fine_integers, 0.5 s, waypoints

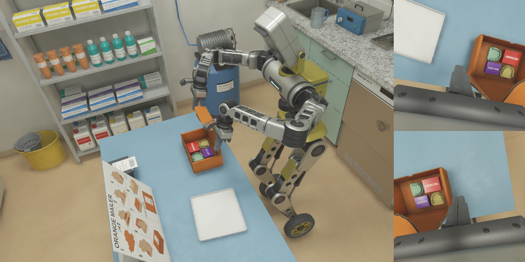R 481 -158 185, 32 0 -95, -2 -100 -1, 0. L 480 168 186, 32 1 -95, -1 -100 -1, 0. Base. Camera 758 1111 1165, -16 -73 -66, -95 30 -11
48099,-15817,18537,-30965,388,-5028,0,47975,16838,18609,-30889,248,-5012,0,0,0,0

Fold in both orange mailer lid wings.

49994,-13411,18303,-29665,67,-4946,466,50624,13761,18378,-32466,748,-5271,26,-2,0,0
